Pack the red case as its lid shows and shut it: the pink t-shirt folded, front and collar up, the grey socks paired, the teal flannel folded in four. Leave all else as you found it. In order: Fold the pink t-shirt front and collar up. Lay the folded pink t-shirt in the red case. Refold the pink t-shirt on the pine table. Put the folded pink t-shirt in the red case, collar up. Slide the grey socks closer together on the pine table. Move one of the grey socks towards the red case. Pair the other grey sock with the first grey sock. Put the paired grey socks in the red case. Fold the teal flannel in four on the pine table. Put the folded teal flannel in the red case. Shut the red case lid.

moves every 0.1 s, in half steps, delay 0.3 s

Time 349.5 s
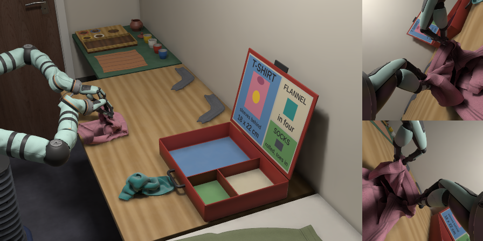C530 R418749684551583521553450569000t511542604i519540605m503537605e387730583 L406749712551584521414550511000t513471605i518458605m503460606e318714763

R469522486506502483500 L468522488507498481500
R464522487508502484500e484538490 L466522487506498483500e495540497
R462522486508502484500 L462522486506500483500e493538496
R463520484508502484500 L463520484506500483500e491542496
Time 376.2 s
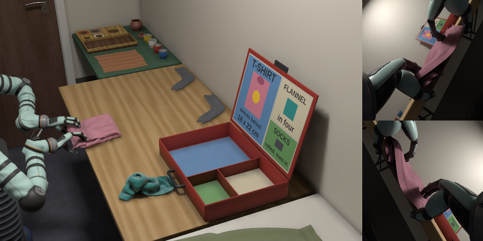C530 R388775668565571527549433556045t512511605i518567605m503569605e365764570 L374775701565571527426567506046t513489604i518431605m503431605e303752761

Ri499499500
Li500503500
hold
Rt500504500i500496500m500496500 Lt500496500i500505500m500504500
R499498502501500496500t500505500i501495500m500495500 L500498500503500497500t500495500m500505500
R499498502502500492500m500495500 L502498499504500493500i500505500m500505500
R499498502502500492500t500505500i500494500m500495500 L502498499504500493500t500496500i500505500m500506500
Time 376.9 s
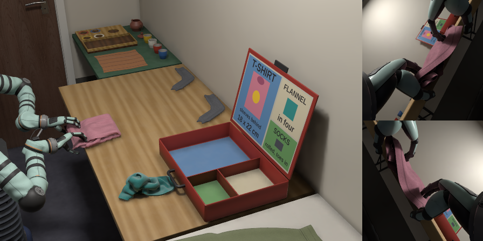C530 R388775668565571528549433556044t512512605i517568606m503568605e365764570 L374775701565571527426567506044t513489604i518432605m503432605e303752761

R499496502502500492500t500504500i500493499m500495500e505496503 L501496498504500493500t500496500i500505500m500506500
R499496504504500491500t500505500i500493499m500495500 L501496498503500490500t500496500i500506500m500506500
R497496503504500491500t500505500i500493500m500495500 L501496498503500490500t500496500i500506500m500506499
R496496501502500494500t500505500m500495500 L499496498503500495500t500496500i500506499m500507499
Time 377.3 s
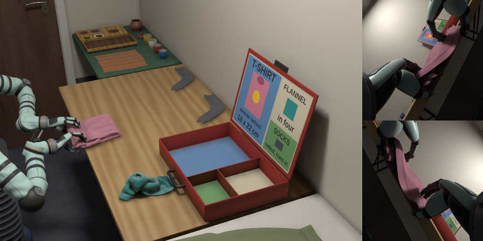C530 R389775669569566529545429555033t512517605i518564606m503561605e365764571 L375775701569566529429570508034t513483604i518436606m503438606e304752760

R496494501501500496500t500505500i500494500m500495500 L497494497503500497500t500496500i500507499m500506499
R494494500t500505500i500492499m500495500 L495494495t500496500i500507500m500506500
R494494498t500505500i500491499m500495500 L495494495t500496500i500505500m500506500
R494494498t500505500m500495500 L495492497t500496500i500506500m500506500e506496500
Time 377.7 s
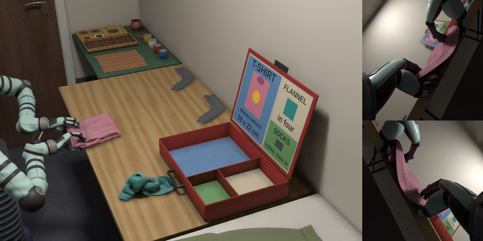C530 R388774670573562530541426553022t513523605i518559606m503556605e365764571 L375774700572562531433574509024t513479605i517441605m503444606e304753759

R492494500t500505500i500493500m500494500 L495492497t500496500i500507499m500507499e504496499
R492494500t500506500i500492500m500494500 L495494497t500495500i500507500m500507499e502498499
R494494498t500506499i500491499m500494499 L495496497t500495500i500507500m500507499
R496496499t500507499i500490498m500494499 L495498497t500495499i500507499m501507499
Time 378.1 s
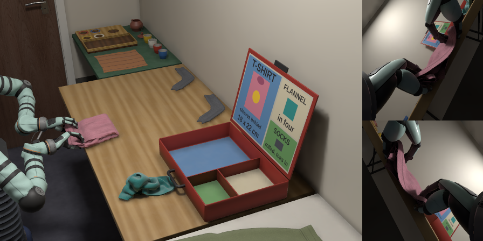C530 R387773669573562530541426553011t513528605i518553606m503550606e364765571 L375773700572562531433574509015t513475605i517446606m503449606e304753759

R496498499t500507499i500495498m500493499 Lt500494500i500509499m501508499
Rt500502499 Lt499493500i500505499m501503499
Rt500506498i499492498m500497498 Lt500487496i499512496m500508496
Rt502522491i498482494m501492495 Lt503471487i498523490m501515493
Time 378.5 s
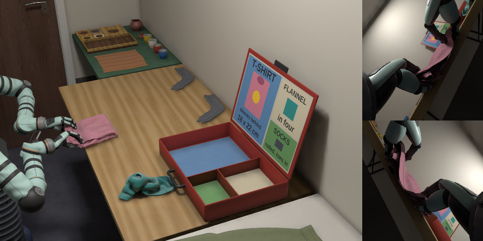C530 R386773669573562530541426553005t513531606i518550607m503546607e364765571 L374772699573562531433574509009t513473605i518450607m503452607e304754759

Rt504535482i498474488m501487492 Lt505461477i497531484m501520490
Rt506540475i498470483m501485491 Lt505461476i497531483m501520489
Ri499470483
hold
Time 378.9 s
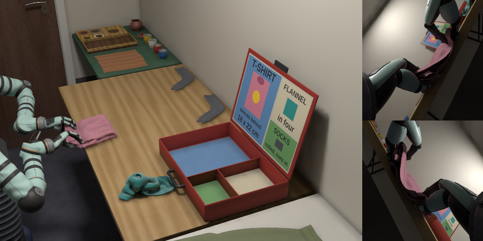C530 R386772669573561530540426553001t513533605i516548607m504545606e364765571 L374772699573561531434574509004t514469605i518453606m505453607e304753759

Rt505537476
L499502502
hold
hold
hold
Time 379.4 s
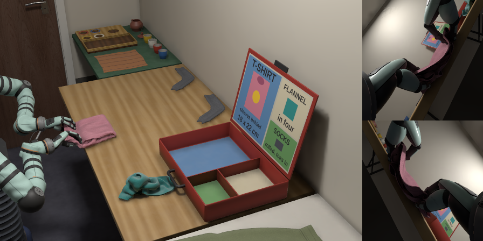C530 R386772669573561531540425553000t513534605i518547606m504545606e364765571 L374772699573561531434574509003t514469605i518453606m502454607e304754759

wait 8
R502496501499500504500 L499496502498500501500
R502488501497500505500 L501488502497500503500
R504478501497500505500 L503478503498500506500
R504466501498500506500 L503468503498500508500
R504462501498500506500e516486510 L503462503497500505500
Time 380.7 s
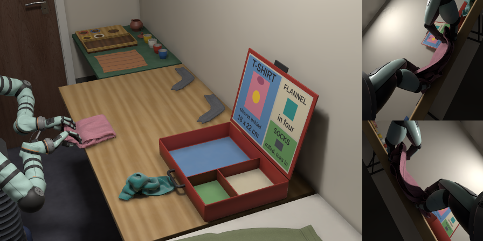C530 R386772669572563530541426554000t513533605i518547606m504544605e365765571 L374772699572562530433574509003t513469605i518453606m502454607e304753759

R506460502497500505500e519484513 L503458503498500506500
R509456504496500507500e519484515 L507456504498500508500e515474506
R513454505496500507500e520482518 L513454505496500507500e517468506
R521450507496500509500e524476519 L520450509496500509500
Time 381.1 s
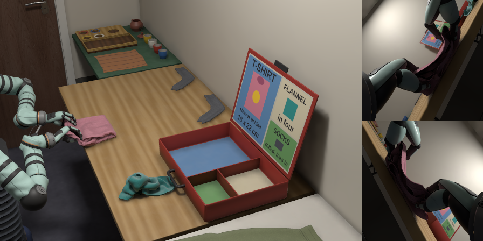C530 R387765670569566529545429555000t513533605i518546606m504544605e368762573 L375765700569566529429570508003t513469605i518453606m502455607e306750760

R526446511496500509500e527472522 L526448513497500510500
R526448511496498507500e527470522 L526448511497500510500
R525454508496498507500e527472517 L524452510498500508500
R519464505496500507500e521476516 L518462509498500508500
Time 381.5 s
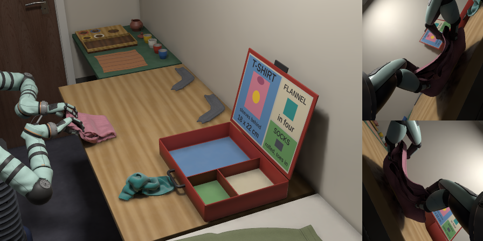C530 R391755671564572527549434557000t513533605i518546606m504544605e373758577 L379755701564572527425565506003t513469605i518453606m502455607e309742762

R511474505497500505500 L511474507498502506500
R503484503 L503486503
R500494500 L500494500
R500498500500500500500
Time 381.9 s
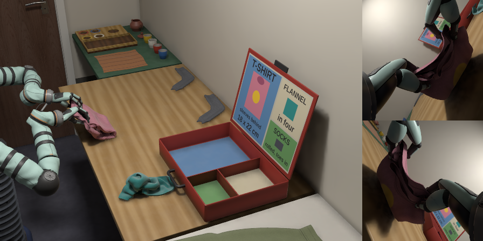C530 R397747673560576525552439560000t513533605i518546606m504544605e377753581 L384747704560576525420560505003t514469605i518454606m502455607e312735763

R498498499
hold
hold
hold
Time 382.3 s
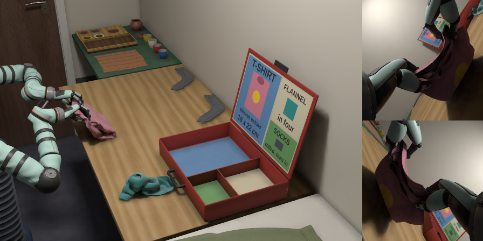C530 R397746673559577525553440560000t513533605i518546606m504544605e377752581 L384746704559576525420560506003t514469605i518454606m502455607e312735763

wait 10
R506488502499500504500 L505488503499500504500
R515478504497500505500 L513478505498500506500
R525466508496500507500 L522466510496500507500
R532454512496498507500 L531454516496500507500
R536446513496498507500 L535446517497500510500
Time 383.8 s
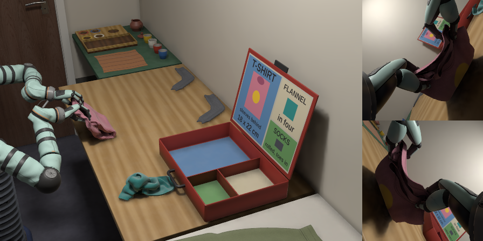C530 R398745674558578524553441561000t513533605i518546606m504544605e379751582 L386745704558578525419559505002t514470605i518454606m502455607e313733764

R536442513496500509500 L535442515497502510500
R530444510496500509500e522450518 L529442514496502509500e510450501
R523446508496498507500 L522444512496500507500e508454500
R515446504498498508500 L513446507498500506500
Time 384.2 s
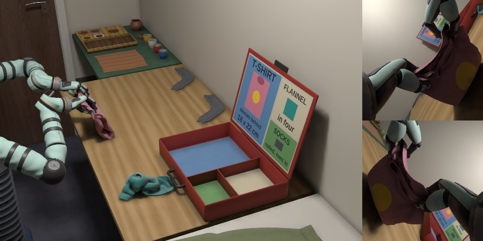C530 R406735677553582522556447563000t513533605i518546606m504544605e384742587 L393735708552582523415553504002t514470605i518454606m502455607e316723764

R508446502498500506500i497473484 L505448503498502506500
R504446501497500503500 L504446501498502506500
R504444501497498505500 L503444503498500506500
R504444501497498505500 L503444503498500506500
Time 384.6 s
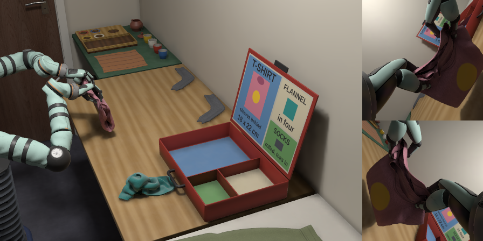C530 R411724678547586520559452565000t513533605i518546606m504544605e387732590 L397724710548586520412548504002t514470605i518454606m502456607e317714764

R502446501499500504500 L502446501498502506500
R502452499499500504500 L502452501499502504500
R502458499497500505500 L501460502497500503500m502517490
R500468500 L500470500497500503500
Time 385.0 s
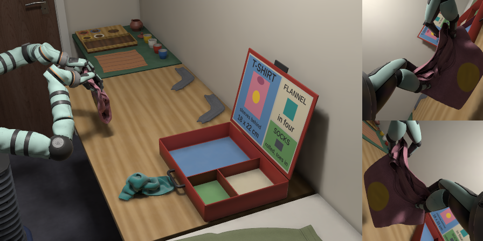C530 R412713679544588518560456566000t513533605i518546606m504544605e390723594 L399713710544588519410544504002t514470605i518454606m502456606e319706762

R498478499499498502500 L498478499499500504500
R498488499499498502500 Lt505460475
hold
hold
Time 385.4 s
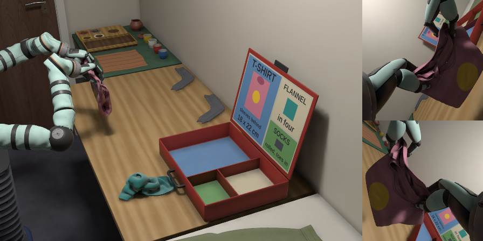C530 R412705679541590517562459567000t513533605i518545606m504544605e390717596 L399705711541590517409541504002t514470605i518454606m503456607e320702761

hold
hold
hold
R497496497
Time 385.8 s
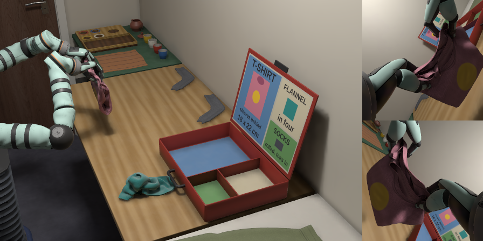C530 R412705679540590517562460568000t513533605i518545606m504544605e390717596 L399705711540590517409540504002t514470605i518454606m504456607e320702761

hold
R496496499
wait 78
B501497500
B505491500
B510484500
B515476500
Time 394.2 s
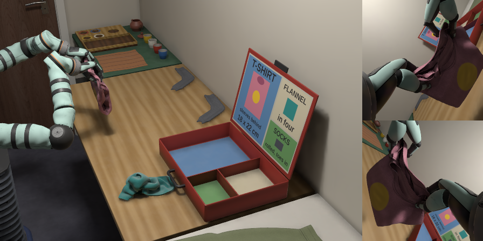C530 R412704679540590517562460568000t513533605i518545606m504544605e391717595 L399705711540590517409540504002t514470605i518454606m504456607e320702760

B519469500
B523463500
B526457500
B529452500
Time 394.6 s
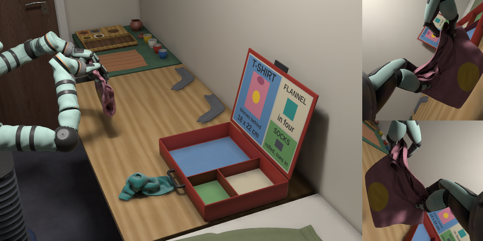C530 R422705672540590517562460568000t513533605i518545606m504544605e400717588 L409705704540590517409540504002t514470605i518454606m504456607e330702753

B532447499
B534444499
B535443500
B535442500
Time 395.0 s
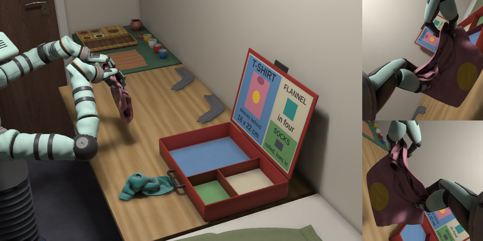C530 R442704658540590517562460568000t513533605i518545606m504544605e420717574 L429705689541590517409541504002t514470605i518454606m504456606e350702739

B535442500
B534443500
B533445499
B531449499
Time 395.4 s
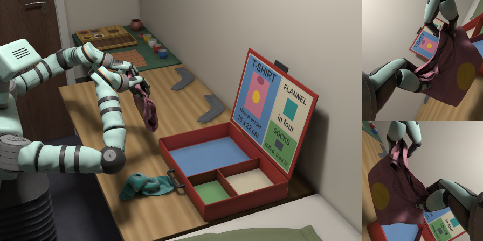C530 R467705639540590517562460568000t513533605i518545606m504544605e444717556 L453705671540590517409540504002t514470605i518454606m504456606e374702721

B529453500
B525458500
B521465500
B518471500
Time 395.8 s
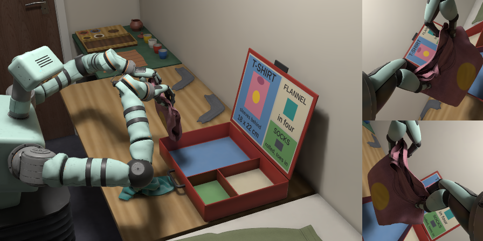C530 R489705623540590517562460567000t513533605i518545606m504544605e466717540 L476705655540590517408540504002t514470605i518454606m504456606e396702706

L493494504 B513478500
B508486500
B504494500
hold
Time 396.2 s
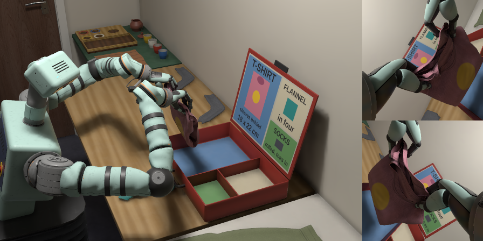C530 R501705614540590517562459567000t513533605i518545606m504544605e478717531 L488705646540590517408540504002t514470605i518454606m504456606e408701696

hold
hold
hold
hold
